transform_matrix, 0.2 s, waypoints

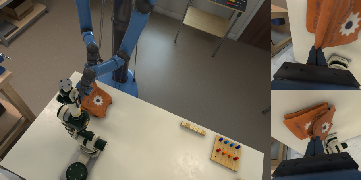R 449 19 957, 53 18 -83, 0 98 21, 6. L 600 17 961, 28 -25 -93, 0 97 -26, 7. Base. Camera 1112 489 2103, -53 -12 -84, -36 93 9
right matrix: -0.848 -0.002 0.530 0.449 0.110 0.977 0.181 0.019 -0.518 0.211 -0.829 0.957; gripper: 0.006
left matrix: -0.961 -0.005 0.276 0.600 -0.076 0.966 -0.248 0.017 -0.265 -0.260 -0.928 0.961; gripper: 0.007
base: 0.000 0.000 0.000

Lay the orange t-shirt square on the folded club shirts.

right matrix: -0.848 -0.002 0.530 0.449 0.120 0.973 0.195 0.008 -0.516 0.229 -0.825 0.953; gripper: 0.004
left matrix: -0.961 -0.004 0.276 0.601 -0.069 0.972 -0.226 0.004 -0.267 -0.236 -0.934 0.958; gripper: 0.005
